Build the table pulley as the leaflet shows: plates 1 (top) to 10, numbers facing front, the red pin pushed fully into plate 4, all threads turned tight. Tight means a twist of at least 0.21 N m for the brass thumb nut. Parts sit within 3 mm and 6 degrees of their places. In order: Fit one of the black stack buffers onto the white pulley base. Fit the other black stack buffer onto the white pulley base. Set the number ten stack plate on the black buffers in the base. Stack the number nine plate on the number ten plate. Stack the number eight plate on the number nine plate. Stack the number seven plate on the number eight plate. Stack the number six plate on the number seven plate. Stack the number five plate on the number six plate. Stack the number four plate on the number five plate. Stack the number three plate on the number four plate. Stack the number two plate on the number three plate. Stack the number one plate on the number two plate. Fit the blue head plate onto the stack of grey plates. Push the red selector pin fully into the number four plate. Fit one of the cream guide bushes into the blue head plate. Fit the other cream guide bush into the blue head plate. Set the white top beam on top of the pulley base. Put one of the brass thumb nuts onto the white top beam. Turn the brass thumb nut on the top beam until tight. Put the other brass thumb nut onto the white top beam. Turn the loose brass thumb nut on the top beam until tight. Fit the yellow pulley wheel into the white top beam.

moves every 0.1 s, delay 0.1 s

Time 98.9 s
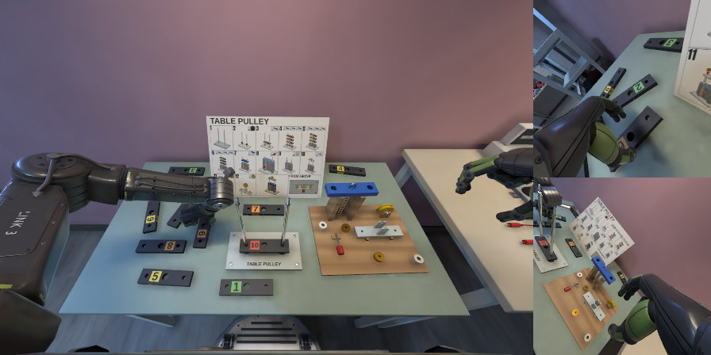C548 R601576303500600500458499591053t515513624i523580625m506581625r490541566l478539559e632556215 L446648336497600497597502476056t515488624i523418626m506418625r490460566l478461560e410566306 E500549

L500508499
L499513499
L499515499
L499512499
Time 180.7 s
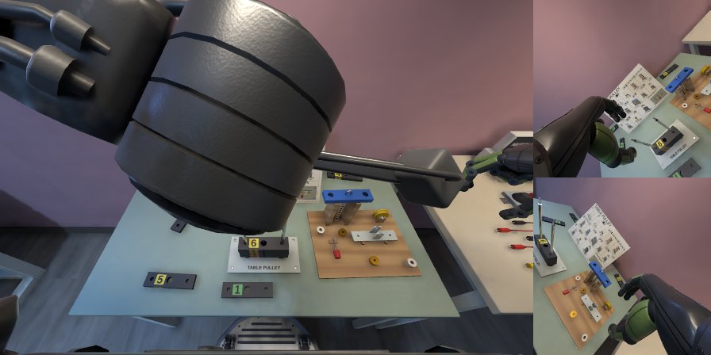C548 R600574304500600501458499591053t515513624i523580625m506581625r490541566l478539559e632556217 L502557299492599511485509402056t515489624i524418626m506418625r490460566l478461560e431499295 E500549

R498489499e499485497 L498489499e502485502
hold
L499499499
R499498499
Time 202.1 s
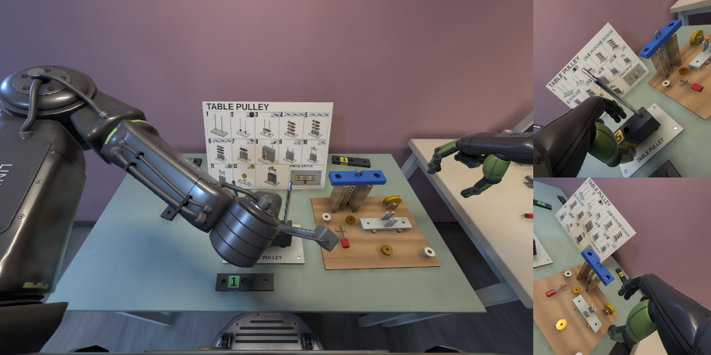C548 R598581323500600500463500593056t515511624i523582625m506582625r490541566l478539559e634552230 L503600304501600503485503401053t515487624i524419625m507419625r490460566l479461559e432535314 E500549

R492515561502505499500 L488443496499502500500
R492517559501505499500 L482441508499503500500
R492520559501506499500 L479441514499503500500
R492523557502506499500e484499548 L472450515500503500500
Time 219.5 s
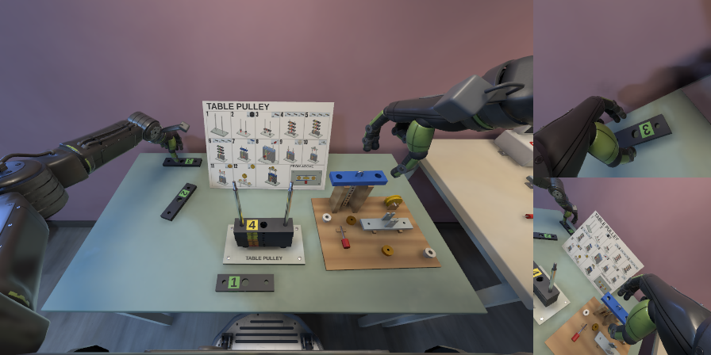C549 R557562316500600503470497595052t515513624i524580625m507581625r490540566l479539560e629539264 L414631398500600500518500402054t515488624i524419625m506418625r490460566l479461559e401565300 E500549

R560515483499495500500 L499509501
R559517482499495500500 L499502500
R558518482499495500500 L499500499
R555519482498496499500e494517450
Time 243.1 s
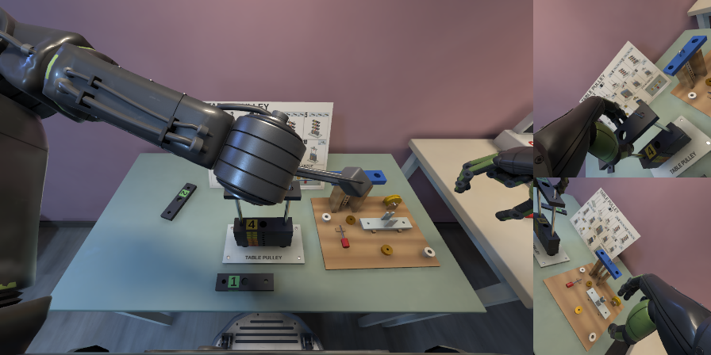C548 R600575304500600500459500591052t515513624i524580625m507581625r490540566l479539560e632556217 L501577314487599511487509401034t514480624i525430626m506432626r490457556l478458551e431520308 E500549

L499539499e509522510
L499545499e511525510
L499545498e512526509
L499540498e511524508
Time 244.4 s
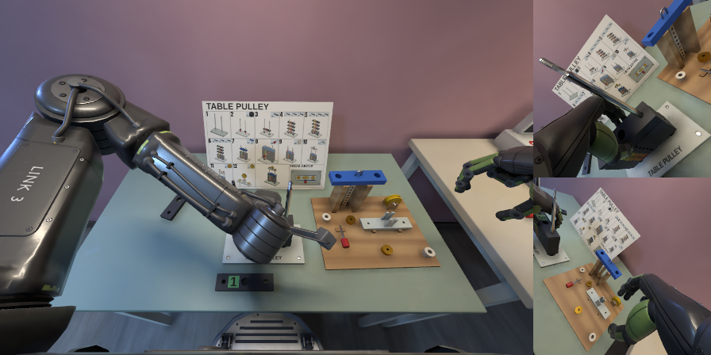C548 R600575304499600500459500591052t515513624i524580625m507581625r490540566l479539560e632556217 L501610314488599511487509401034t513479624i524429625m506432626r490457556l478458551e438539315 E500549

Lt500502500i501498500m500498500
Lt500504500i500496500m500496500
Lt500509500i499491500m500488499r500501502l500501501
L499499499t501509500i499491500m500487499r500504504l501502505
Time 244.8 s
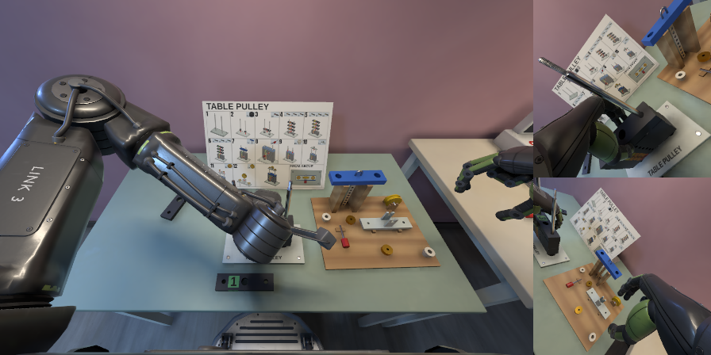C548 R600575304500600500459500591052t515513624i524580625m507581625r490540566l479539560e632556217 L501610314487599511487509401041t513483624i525426626m506429626r490457556l478458551e438539315 E500549

Lt502504500i499495500m500492499r500501505l500501504
Lt501499500r500501503l501502504
Lt501497500m500501500r500499504l501501504
Lm500501500l501501504
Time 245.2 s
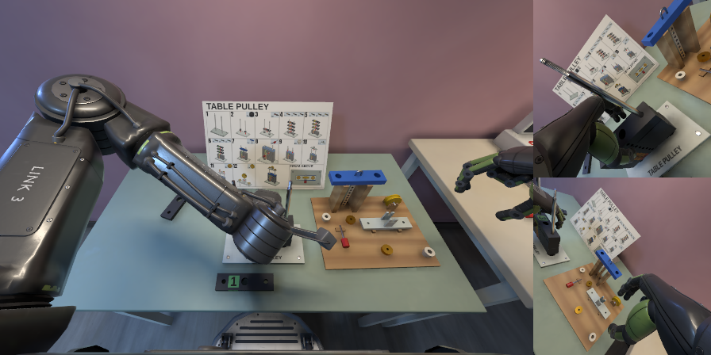C548 R600575304500600500459500591052t515513624i524580625m507581625r490540566l479539560e632556217 L501610314487599511487509401055t515488624i524419626m506418625r490459561l478461555e438539315 E500549

Lr500499503
Lr500500502
Ll500500501
L500490496500501498500r500501501
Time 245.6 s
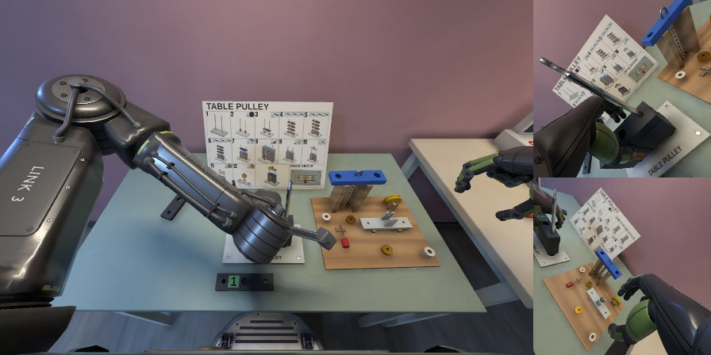C548 R600575304500600500459500591052t515513624i524580625m507581625r490540566l479539560e632556217 L501610314487599511487509401053t515487624i524419626m506419625r490459565l479461559e438539315 E500549

L501472490499501496500r500501501
L501459479499500496500e498476495
L501454465e511468494
L497450469500502499500t500502500i500499500m500499500r500500501e504461488
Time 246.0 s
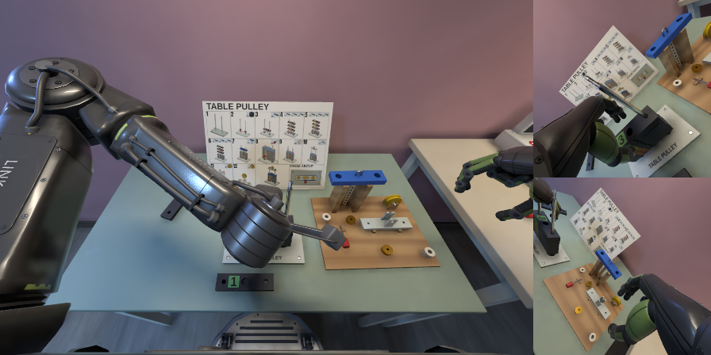C548 R600575304500600500459500591052t515513624i524580625m507581625r490540566l479539560e632556217 L502595305493599510487509401053t515487624i524419626m506419625r490460566l479461559e439530313 E500549

L490446491500506500500e474464483
L481447511499511500500
L474453522498517499500m500499500
L469460528498524499500
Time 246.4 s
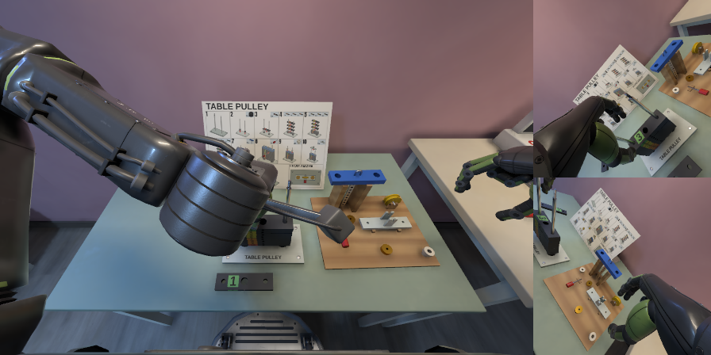C548 R600575304499600500459500591052t515513624i524580625m507581625r490540566l479539560e632556217 L496575305494599510475509404055t515488624i524418626m506418625r490460566l479461559e426520307 E500549

L467466530499528499500
L465481529499530499500
L463504527499531500500
L461524525500531500500
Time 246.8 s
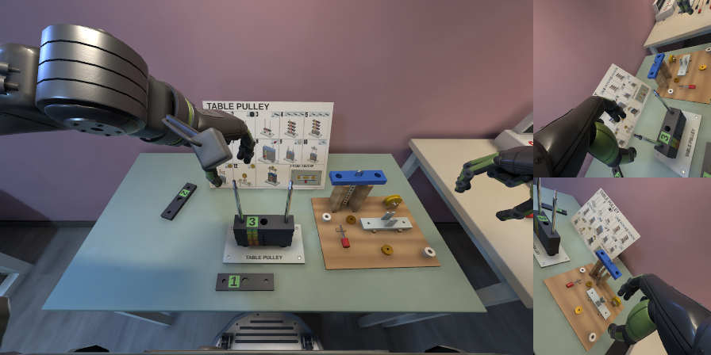C548 R600575304499600500459500591052t515513624i524580625m507581625r490540566l479539560e632556217 L480566319499600509434506426056t515488624i524418626m506418625r490460566l479461559e389535290 E500549

L459537524500529500500
L459542524500529500500e474532469
L460544524500529500500
L460544524501529500500
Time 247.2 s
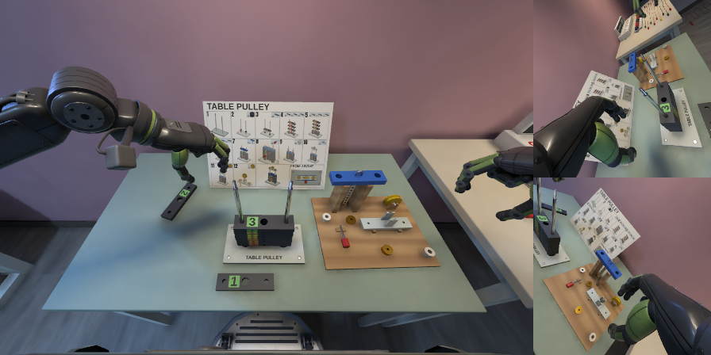C548 R601575304500600500459500591052t515513624i524580625m507581625r490540566l479539560e633556217 L463584329503600507408505460056t515489624i524418626m506418625r490460566l479461559e378550278 E500549

L459546524500530501500
L458546525500530502500
L459546525501531502500
L459546525501531501500
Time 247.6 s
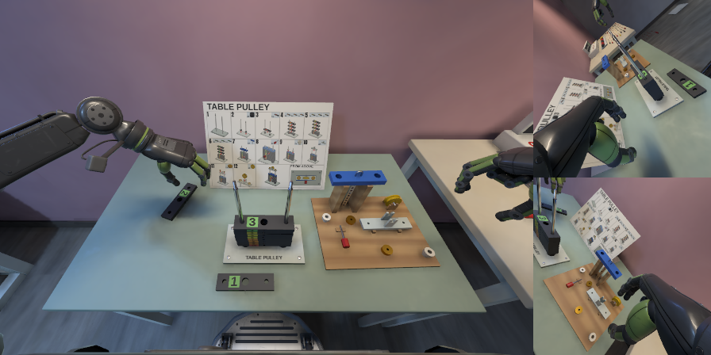C548 R601575304500600500459500591052t515513624i524580625m507581625r490540566l479539560e632556217 L448601338504600504400504498056t515489624i524418626m506418625r490460566l479461559e378557278 E500549

L459546525501531502500e522515528
L460546524501529502500e527513532
L463544522500527502500
L472540517500521502500
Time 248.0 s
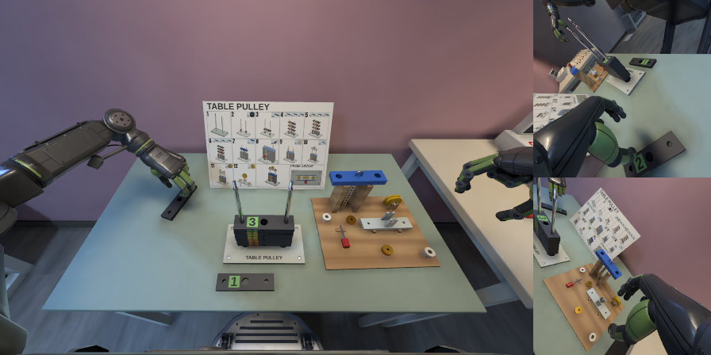C548 R601575304500600500459500591052t515513624i524580625m507581625r490540566l479539560e633556216 L430622348505600502409504541056t515489624i524418626m506418625r490460566l479461559e387564289 E500549

L486533508501511502500
L495523502
L499510500
hold
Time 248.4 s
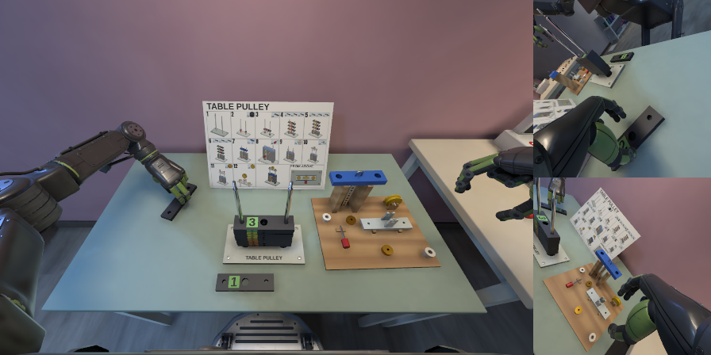C548 R600575304500600500459500591052t515513624i524580625m507581625r490540566l479539560e632556216 L425635351504600501416503554056t515489624i524418626m506418625r490460566l479461559e397571296 E500549

hold
hold
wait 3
L500498500
hold
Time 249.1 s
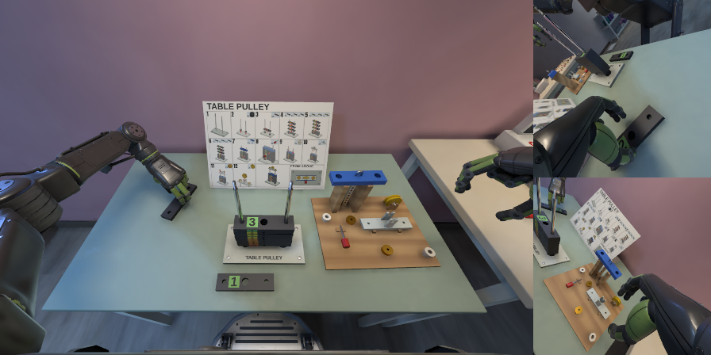C548 R600575304500600500459500591052t515513624i524580625m507581625r490540566l479539560e632556216 L425634351503600502416502554056t515489624i524418626m506418625r490460566l479461559e397571296 E500549

hold
hold
L499504499
L498508498500501500500
L498513497
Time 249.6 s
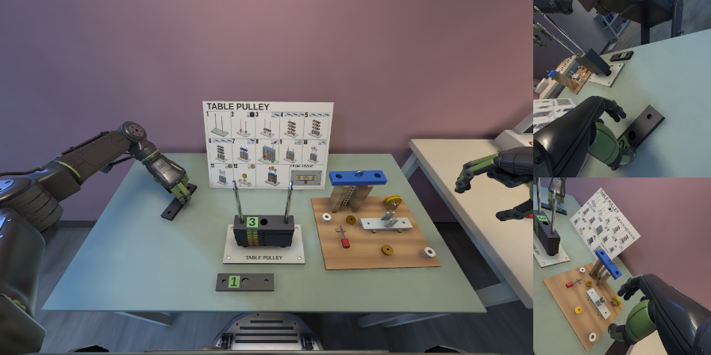C548 R600575304500600500459500591052t515513624i524580625m507581625r490540566l479539560e632556217 L425636351503600502416502554056t515489624i524418626m506418625r490460566l479461559e397572296 E500549

L499515498
L500512499
L500507499
L499503499
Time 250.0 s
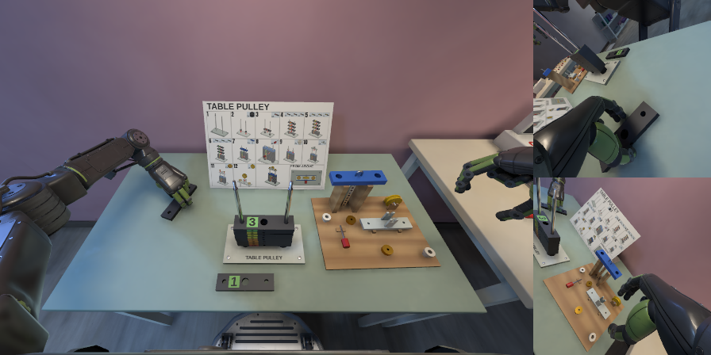C548 R601575304500600500459500591052t515513624i524580625m507581625r490540566l479539560e633556216 L425641351503600502416502554056t515489624i524418626m506418625r490460566l479461559e398574296 E500549

hold
Lt500495500i500505500m500505500
hold
L499501499i500505500m500505500
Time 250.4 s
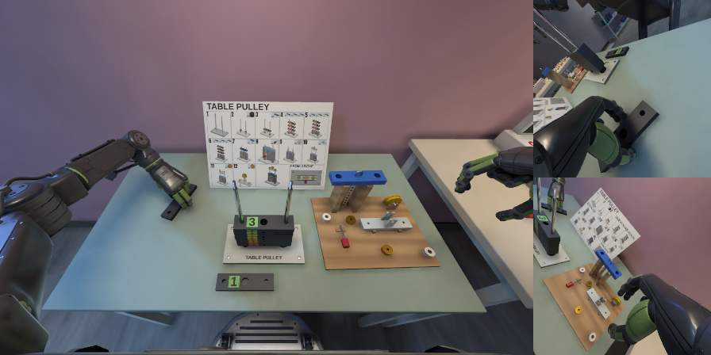C548 R600575304500600500459500591052t515513624i524580625m507581625r490540566l479539560e632556217 L425641351503600502416502554053t515488624i524420626m506420625r490460566l479461559e398574297 E500549

Lt500495500i500506500m500505500
Li500506500m500505500
Lt500495500i500506500m500505500
Lt500495500i500500499m500505500
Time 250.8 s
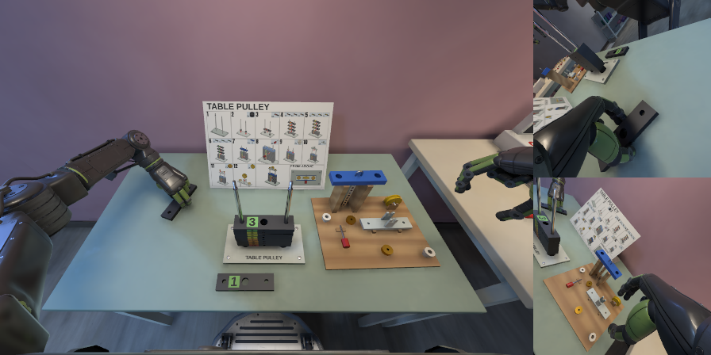C548 R600575304500600500459500591052t515513624i524580625m507581625r490540566l479539560e632556217 L425641351503600502416502554045t515485624i524426626m506426625r490460566l479461559e398574297 E500549

Lt500495500m500505500
Lt501495500m500505500
Lt501494500m500505500
Lm500499500
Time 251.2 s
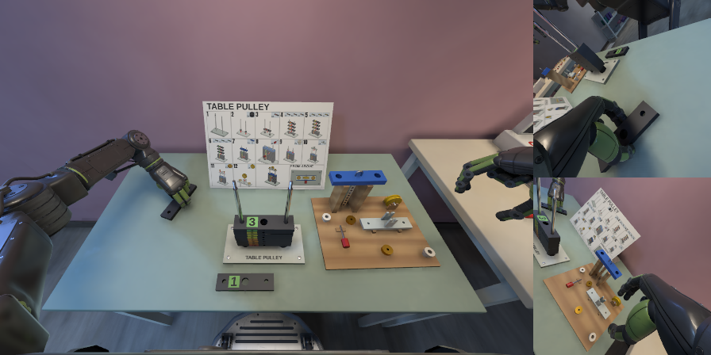C548 R600575304500600500459500591052t515513624i524580625m507581625r490540566l479539560e632556217 L425641351503600502416501554041t515483625i524426625m506431625r490460566l479461559e398574297 E500549

Lt501492499i500502500m500503499r500500499
Lt502481496i499508499m500508497r500500497l500499498
Lt503471492i499513498m499514495l501500497
Lt502470491i499513497m499515494r500500497l501499497
Lt502469491i499514497m499517494r500500497l501499498
Lr500500497l501500498
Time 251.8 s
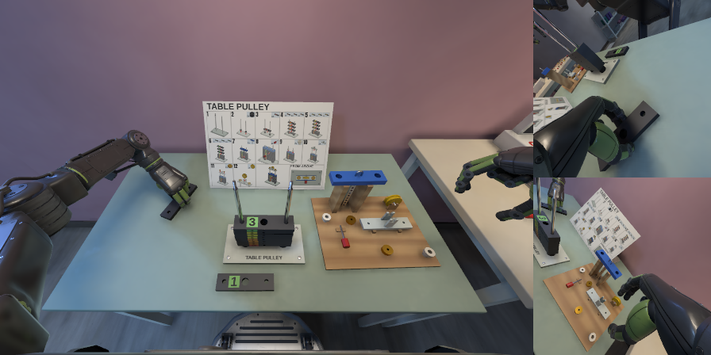C548 R600575304500600500459500591052t515513624i524580625m507581625r490540566l479539560e632556217 L424641351503600502416501554035t515480624i524428625m506432625r490460563l479461557e398574296 E500549

Lm500517493r500500497l500500498
Lr500500497l500500498
L500501499
Lr500499497l500499498
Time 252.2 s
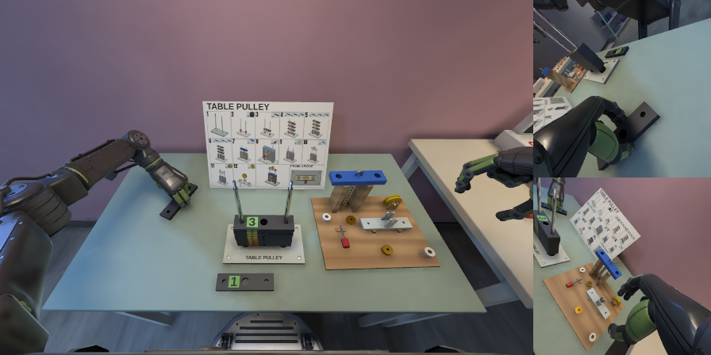C548 R600575304500600500459500591052t515513624i524580625m507581625r490540566l479539560e632556217 L424641351503600502416501554034t515479624i524429625m506432626r490460559l479460554e398574297 E500549

hold
hold
Lr499499499l500499498
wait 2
L500496499t501470491r500499499
L501490499
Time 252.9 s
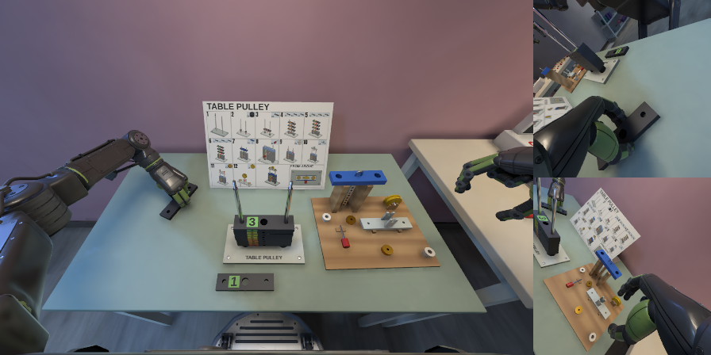C548 R600575304500600500459500591052t515513624i524580625m507581625r490540566l479539560e632556217 L425641351503600502416501554034t515480624i524429625m506432626r490458557l478458551e398574297 E500549

L507476500500496499500e491489497
L516464500500490499500e485483493
L529454500500482499500
L541452500500475499500
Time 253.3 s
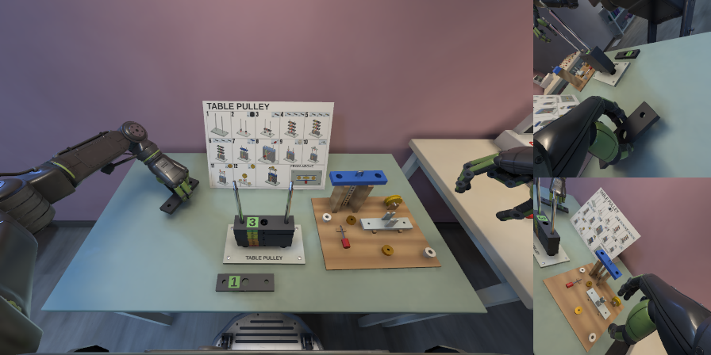C548 R601575304500600499459500591052t515513624i524580625m507581625r490540566l479539560e633556216 L432628351503600502409502541034t514480624i524429625m506432626r490458556l478458551e393568293 E500549

L548451501500471499500
L549452500500470499500e489480493
L550451501500469499500
L550451501500468499500
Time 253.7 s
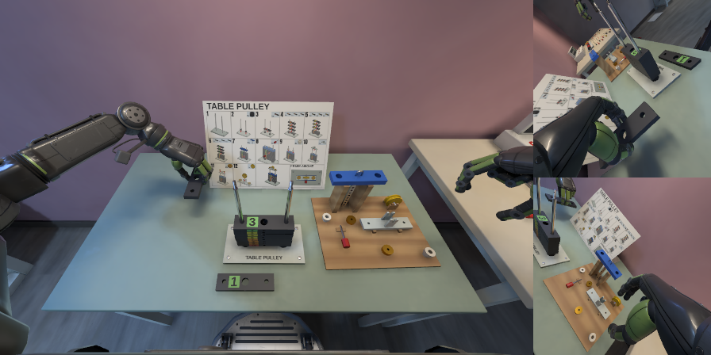C548 R601575304500600499459500591052t515513624i524580625m507581625r490540566l479539560e633556216 L453609352502600504400502498034t514480624i524429625m506432626r490458556l478458551e388560290 E500549

L550452501500469499500
L550452500500469499500
L550453500500469499500
L549454500501469499500
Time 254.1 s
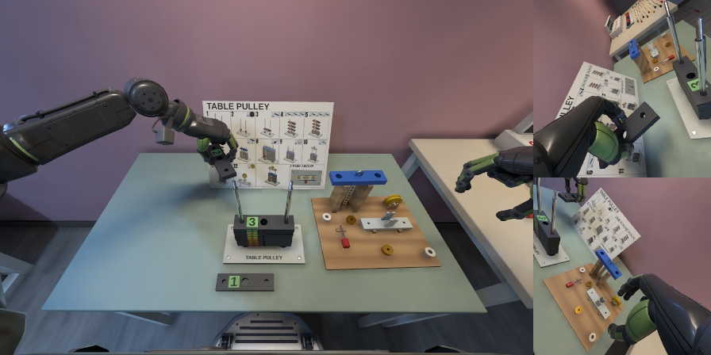C548 R600575304500600499459500591052t515513624i524580625m507581625r490540566l479539560e632556217 L474589353501600505411503454034t514480624i524429625m506432626r490458556l478458551e393549296 E500549

L547457500500469499500e532461521
L546459500500468499500t504470491r500499500
L545460499500468500500
L545461499501468500500
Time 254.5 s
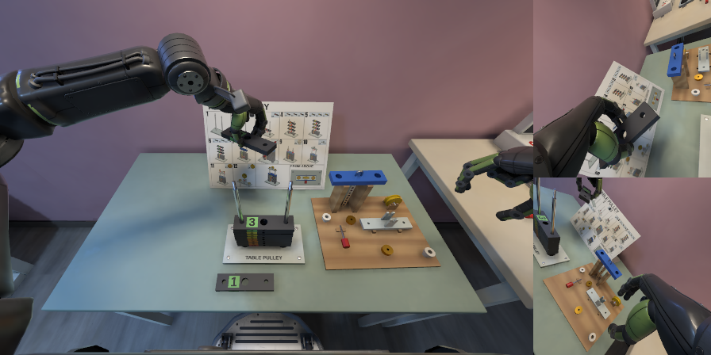C548 R600575304500600499459500591052t515513624i524580625m507581625r490540566l479539560e632556216 L492574353499600505437504423034t514480624i524429625m506432626r490457556l478458551e404537303 E500549

L543462500501469500500
L540465500501472500500
L530472499501479499500
L518482498501486499500
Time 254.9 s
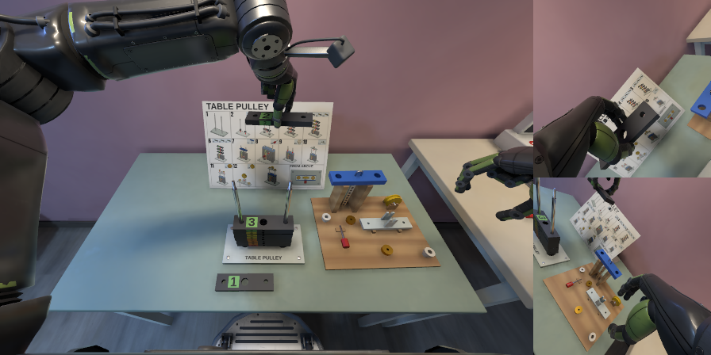C548 R600575304499600499459500591052t515513624i524580625m507581625r490540566l479539560e632556216 L511559353496600506475505403034t515480624i524429625m506432626r490457556l478458551e428522308 E500549

L506490499500493500500
L500495499500498500500
hold
L499498499
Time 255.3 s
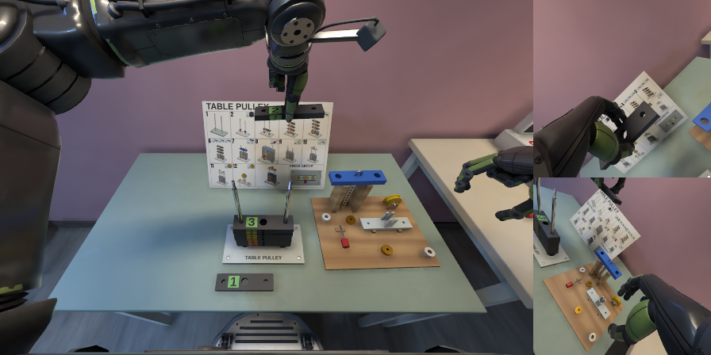C548 R600575304500600499459500591052t515513624i524580625m507581625r490540566l479539560e632556217 L514556353496600506484505401034t515480624i524429625m506432626r490457556l478458551e437518308 E500549

hold
hold
hold
hold
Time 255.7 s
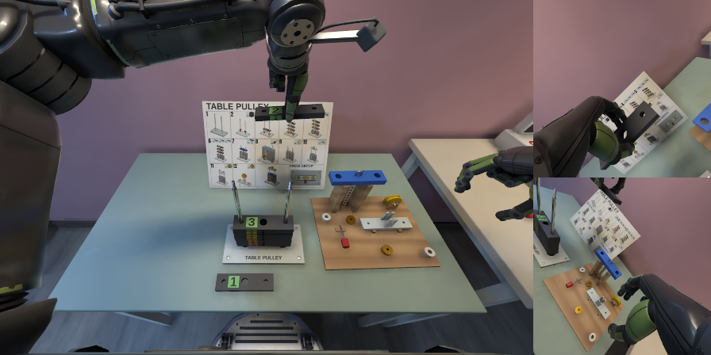C548 R600575304499600500459500591052t515513624i524580625m507581625r490540566l479539560e632556217 L514556353496600506484505401034t515480624i524429625m506432626r490457556l478458551e437518308 E500549

L498498498t501470491
hold
hold
hold
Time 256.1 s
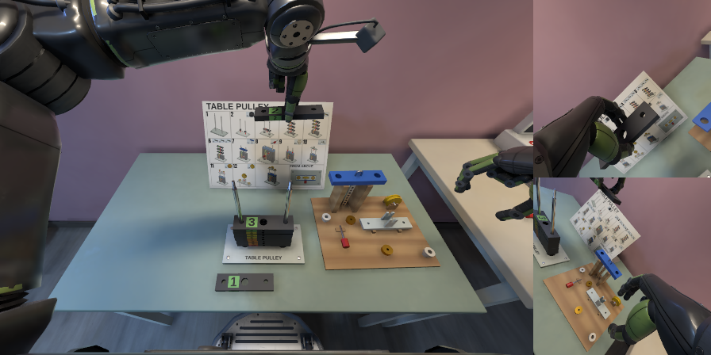C548 R600575304500600499459500591052t515513624i524580625m507581625r490540566l479539560e632556217 L514556353496600506484505401034t514480624i524429625m506432626r490457556l478458551e436518308 E500549

B497502500
B487507500
B473513501
B461519502
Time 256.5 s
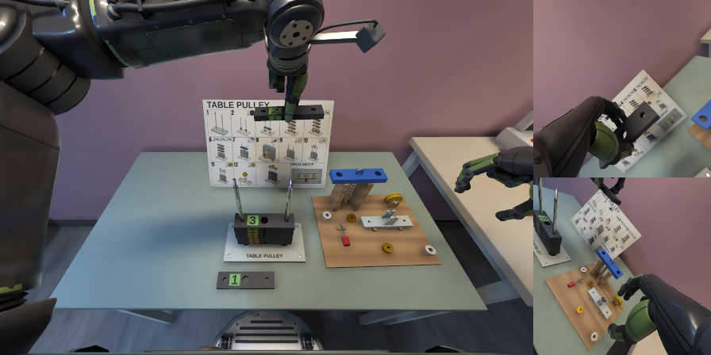C549 R600576303499600499459501591052t515513624i524580625m507581625r490540566l479539560e631556214 L513557352496600505484504401034t514480624i524429625m506432626r490457556l478458551e435518306 E500549

B453524502
B449526502
B451525502
B458521502
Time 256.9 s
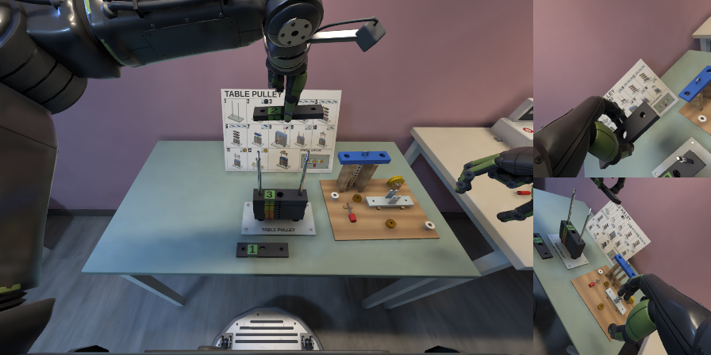C548 R600575304500600500459500591052t515513624i524580625m507581625r490540566l479539560e633556217 L514556353497600506484506401034t514480624i524429625m506432626r490457556l478458551e437518309 E500549

B468516502
B481509501
hold
hold
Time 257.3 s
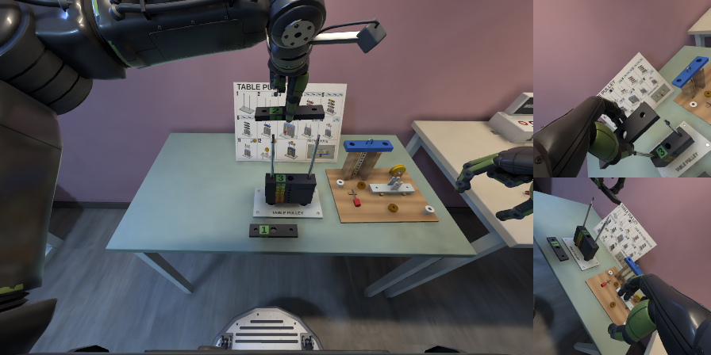C548 R601575304500600500459500591052t515513624i524580625m507581625r490540566l479539560e633556219 L514556354497600506484506402034t514480624i524429625m506432626r490457556l478458551e438519310 E500549

hold
hold
hold
hold
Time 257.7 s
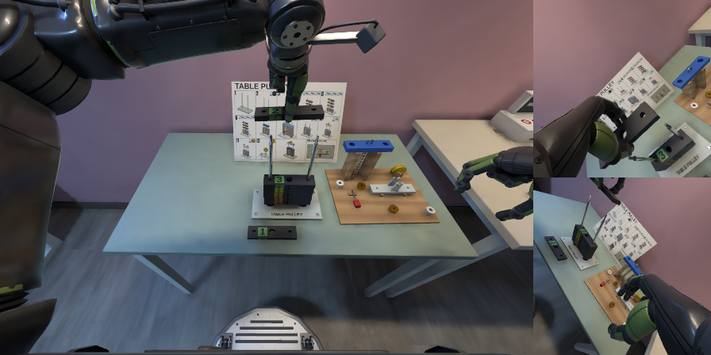C549 R600575304499600499459500591052t515513624i524580625m507581625r490540566l479539560e632556216 L514556353496600506484505401034t514480624i524429625m506432626r490457556l478458551e436518308 E500549

hold
L500498500
hold
hold
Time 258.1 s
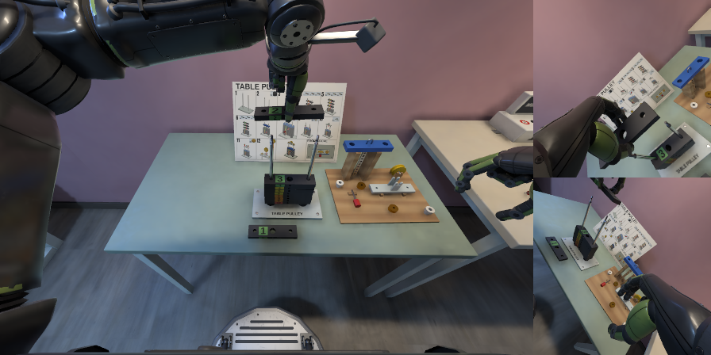C548 R600575304499600500459500591052t515513624i524580625m507581625r490540566l479539560e632556216 L514556353496600506484505401034t514480624i524429625m506432626r490457556l478458551e436518308 E500549

L498501497
L497506495
L497511494t503470491m499518492
L498513494
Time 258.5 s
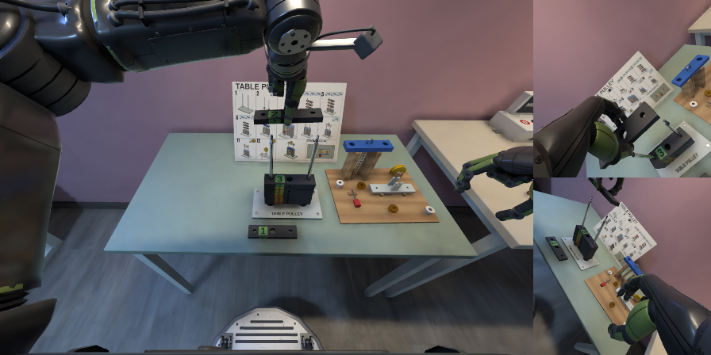C548 R600575304500600500459500591052t515513624i524580625m507581625r490540566l479539560e632556217 L513560352496600506484505401034t514480624i524429625m506432626r490457556l478458551e435520309 E500549

L498511496
L498506498
L498502498
L499499498
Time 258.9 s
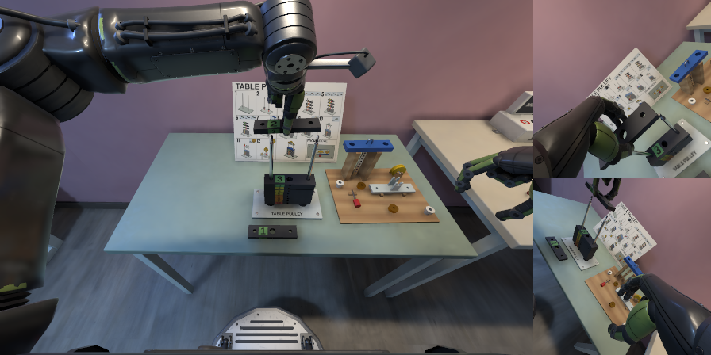C548 R600575304499600499459500591052t515513624i524580625m507581625r490540566l479539560e632556216 L513564351496600506484505401034t515480624i524429625m506432626r490457556l478458551e435522309 E500549

hold
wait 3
L498496499
hold
hold
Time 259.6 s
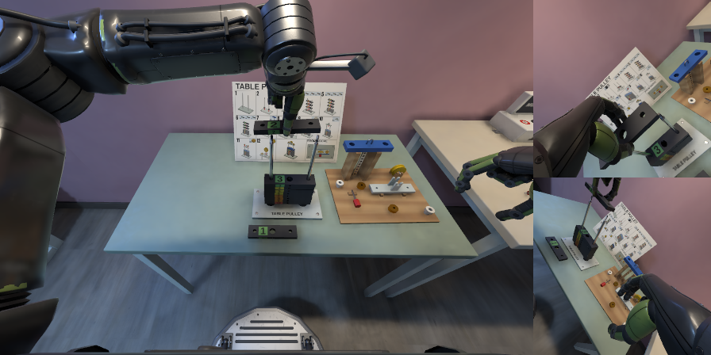C548 R600575304499600499459500591052t515513624i524580625m507581625r490540566l479539560e632556216 L513564351496600506484505401034t515480624i524429625m506432626r490457556l478458551e435522310 E500549

hold
L505498497501499502500
L510499495502498504500
L513502494503499504500
